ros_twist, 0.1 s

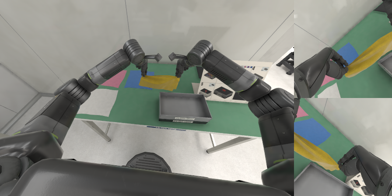R 573 -135 235, 0 0 -100, 99 10 0, 0, tips 16 38 123, 25 46 124, 5 37 120, -10 43 56, -22 42 51. L 566 79 234, 2 0 -100, -100 7 -2, 0, tips 18 -33 123, 25 -47 124, 5 -40 122, -10 -43 56, -22 -42 51. Base. Head 6 52. Camera 70 7 630, 61 6 -79, 10 -99 0

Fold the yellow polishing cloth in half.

right_twist: {linear: {x: 0.036, y: 0.149, z: -0.002}, angular: {x: 0.00, y: 0.00, z: 0.00}}
right_gripper: {position: 0.000}
right_thumb: {thumb_x: 0.000, thumb_y: 0.000, thumb_z: 0.000}
right_index: {index_x: 0.000, index_y: 0.000, index_z: 0.000}
right_middle: {middle_x: 0.000, middle_y: 0.000, middle_z: 0.000}
right_ring: {ring_x: 0.000, ring_y: 0.000, ring_z: 0.000}
right_little: {little_x: 0.000, little_y: 0.000, little_z: 0.000}
left_twist: {linear: {x: 0.029, y: 0.158, z: -0.010}, angular: {x: 0.00, y: 0.00, z: 0.00}}
left_gripper: {position: 0.000}
left_thumb: {thumb_x: 0.000, thumb_y: 0.000, thumb_z: 0.000}
left_index: {index_x: 0.000, index_y: 0.000, index_z: 0.000}
left_middle: {middle_x: 0.000, middle_y: 0.000, middle_z: 0.000}
left_ring: {ring_x: 0.000, ring_y: 0.000, ring_z: 0.000}
left_little: {little_x: 0.000, little_y: 0.000, little_z: 0.000}
cmd_vel: {linear: {x: 0.000, y: 0.000}, angular: {z: 0.00}}
head: {pan: 0.00, tilt: 0.00}
